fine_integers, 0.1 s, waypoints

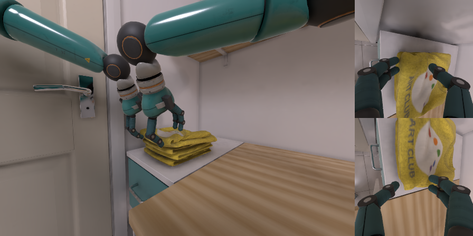R 516 147 107, 56 -6 -82, 73 -42 53, 61, tips 0 -40 146, 12 39 147, -12 39 146. L 600 274 106, 57 -6 -82, 73 -42 54, 61, tips 0 40 146, 12 -39 147, -12 -39 147. Base. Head 16 4. Camera 181 25 179, 96 28 -7, 28 -96 0
51590,14655,10671,22887,14244,6587,6109,0,-3957,14572,1151,3863,14668,-1152,3861,14649,60029,27433,10572,22788,14308,6699,6143,0,3989,14574,1152,-3854,14682,-1152,-3874,14701,0,0,0,2795,692

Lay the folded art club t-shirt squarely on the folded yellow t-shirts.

51535,14847,10671,22888,14246,6584,6118,0,-3990,14575,1151,3901,14671,-1151,3899,14652,60029,27433,10572,22795,14305,6693,6180,0,3945,14576,1151,-3818,14685,-1152,-3844,14703,-2,-6,1,2793,715
